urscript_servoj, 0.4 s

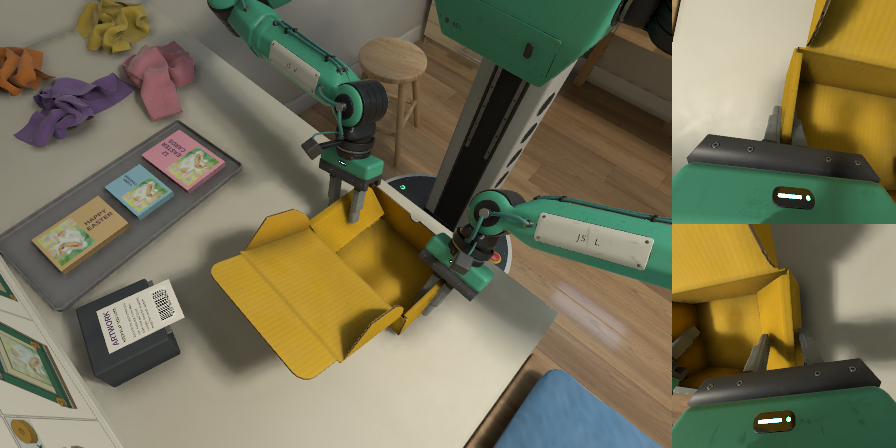R joints 60 29 -87 118 43 -78 88, 482 -13 59, 32 22 -92, 6 -97 -22, 43. L joints 80 49 -120 125 23 -65 100, 503 213 26, 55 -1 -83, -2 -100 0, 9. Torso joints 668. Base. Camera 842 288 710, -42 -37 -83, -71 70 5
servoj([1.0442, 0.5117, -1.5147, 2.0623, 0.7433, -1.3631, 1.5386]) # right
rq_move(156) # right
servoj([1.3932, 0.8567, -2.0994, 2.1834, 0.4018, -1.1423, 1.7402]) # left
rq_move(233) # left
set_torso([0.668])
set_base([0.000, 0.000, 0.0000])

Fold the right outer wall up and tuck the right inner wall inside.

servoj([1.0495, 0.4293, -1.6274, 2.0542, 0.4999, -1.5326, 1.6659]) # right
rq_move(158) # right
servoj([1.3608, 0.8514, -2.1041, 2.1689, 0.3271, -1.1456, 1.7751]) # left
rq_move(237) # left
set_torso([0.667])
set_base([0.000, 0.000, -0.0001])
